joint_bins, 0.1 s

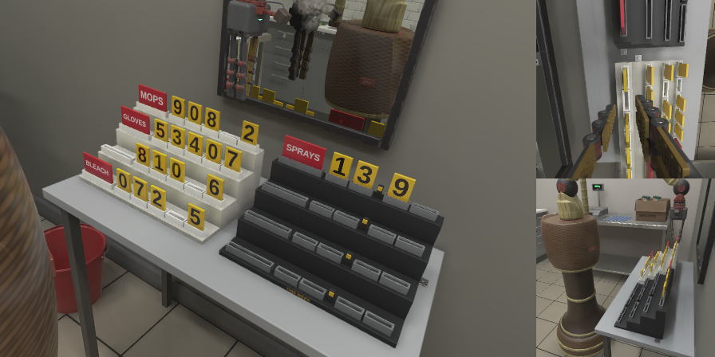R joints -18 37 26 70 0 47 -88, 689 216 1037, 1 0 -100, -96 -27 -1, 30. Torso joints 389. Base. Camera 131 -399 1272, 65 58 -49, 71 -69 13

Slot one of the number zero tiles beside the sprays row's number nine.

121 130 128 126 128 128 135 58 128 128 128 128
